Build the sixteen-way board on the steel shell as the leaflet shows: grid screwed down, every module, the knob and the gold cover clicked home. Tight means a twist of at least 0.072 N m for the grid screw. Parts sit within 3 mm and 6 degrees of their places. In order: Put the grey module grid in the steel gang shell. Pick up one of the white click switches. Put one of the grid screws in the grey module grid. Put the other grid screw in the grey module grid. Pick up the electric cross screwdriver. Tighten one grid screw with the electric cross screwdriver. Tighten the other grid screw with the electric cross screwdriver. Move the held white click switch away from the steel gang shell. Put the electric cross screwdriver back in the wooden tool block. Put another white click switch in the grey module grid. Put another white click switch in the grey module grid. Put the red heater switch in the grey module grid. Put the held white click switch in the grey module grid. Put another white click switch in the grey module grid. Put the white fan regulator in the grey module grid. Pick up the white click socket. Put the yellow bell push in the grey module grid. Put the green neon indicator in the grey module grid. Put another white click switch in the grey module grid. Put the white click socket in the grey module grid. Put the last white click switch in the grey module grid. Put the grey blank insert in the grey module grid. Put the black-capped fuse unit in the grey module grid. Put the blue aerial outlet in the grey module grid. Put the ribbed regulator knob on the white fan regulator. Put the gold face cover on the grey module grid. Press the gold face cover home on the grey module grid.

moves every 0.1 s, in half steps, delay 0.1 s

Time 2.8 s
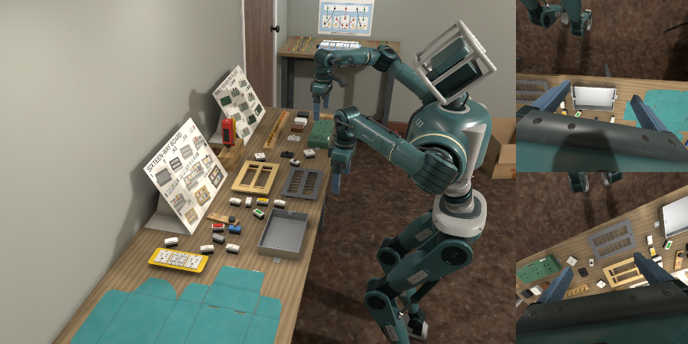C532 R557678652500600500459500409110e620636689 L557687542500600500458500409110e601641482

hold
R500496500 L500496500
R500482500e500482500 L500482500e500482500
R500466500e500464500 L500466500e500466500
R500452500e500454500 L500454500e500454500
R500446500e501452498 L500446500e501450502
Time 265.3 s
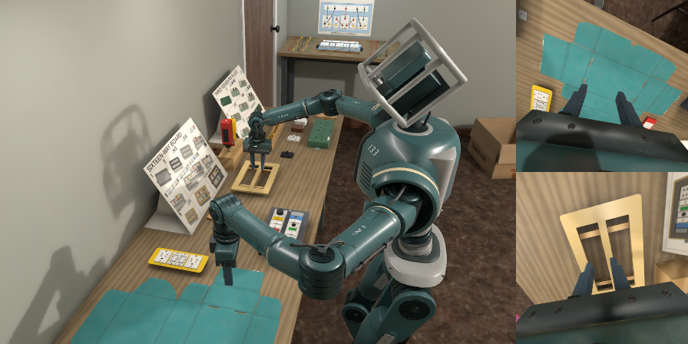C532 R492739653500600499403501524030e562663639 L475709466501600500489500401052e524650410

R492502520
hold
R498500501
R500500500
hold
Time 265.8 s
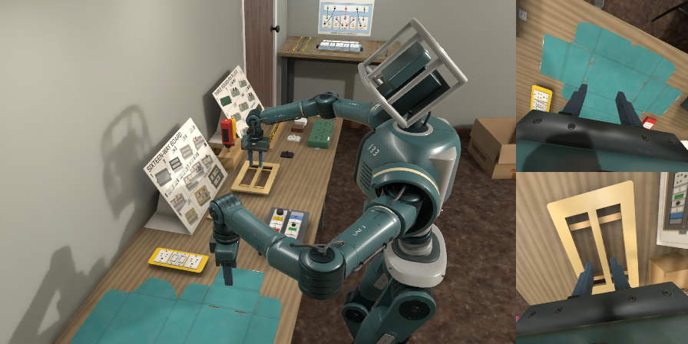C532 R491739656500600500403500523030e561663638 L475709466501600500489500401052e524650410

hold
hold
R499516504
R500532506
R502544507500502500500
R503546505
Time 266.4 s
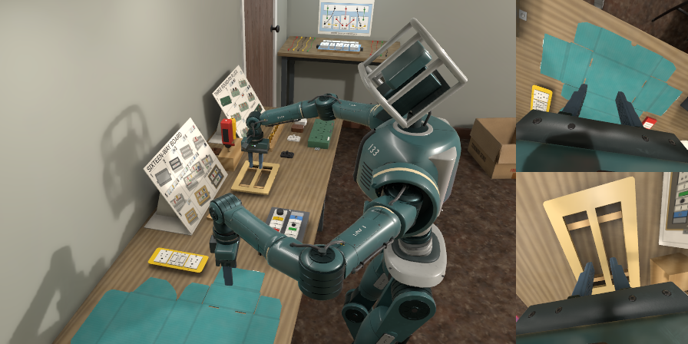C532 R491743657500600500403500524030e559667636 L475709466501600500489500401052e524650410

R501542502
R499532502
R500522500
R500514500
hold
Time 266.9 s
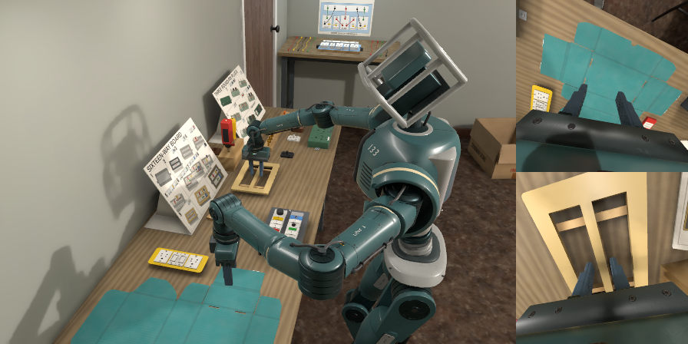C532 R492752658500600500403500525030e557671633 L475709466501600500489500401052e524650410

hold
hold
R500500500500500500470
hold
R500500500
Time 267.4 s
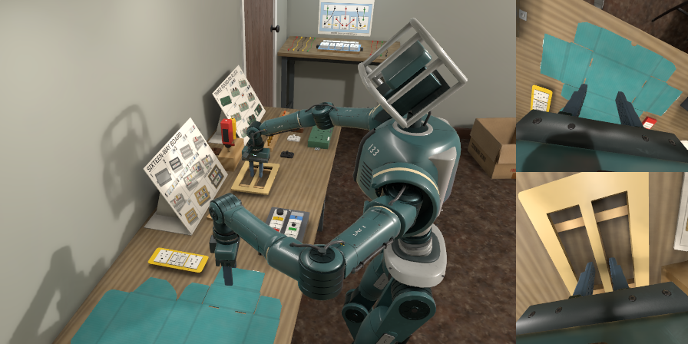C532 R491753658500600500403500524018e557672633 L475709466501600500489500401052e524650410

hold
hold
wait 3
R500482500
R500464500
R502446494
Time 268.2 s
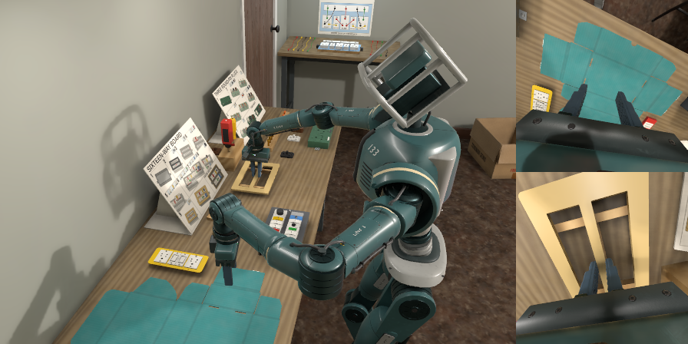C532 R491752657500600500403500524015e557671633 L475709466501600500489500401052e524650410

R506440481
R511442455
R520448429
R525454405
R529458390e525468520
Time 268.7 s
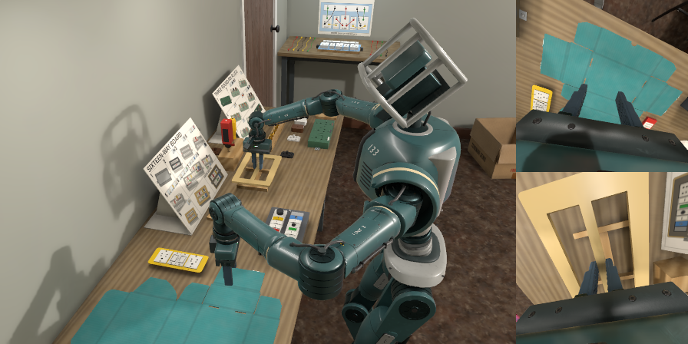C532 R494736646500600501403500524015e567659643 L475709466501600500489500401052e524650410

R532468382e515472511
R532478380e505484504
R533488378498502499500e496488499
R533498376
R531498376
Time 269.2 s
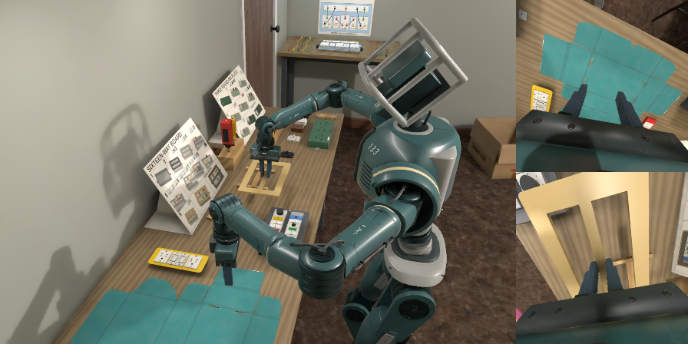C532 R503730614500600501403500525015e568655644 L475709466501600500489500401052e524650410

R531500376
R535508379
R533514378
R531518384
R531522392
